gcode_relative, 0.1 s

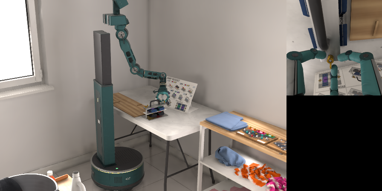R 370 -243 112, 0 1 -100, 44 90 1, 33, tips 0 -31 137, 16 9 136, -21 12 136. Base. Camera -1181 -3129 1288, 40 86 -32, 90 -43 0

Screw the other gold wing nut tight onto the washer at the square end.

G91 G1 X0.0 Y-0.2 Z6.0 A0.0 B0.0 C0.0 S36.8
M100 (thumb) 0.0 1.7 0.1
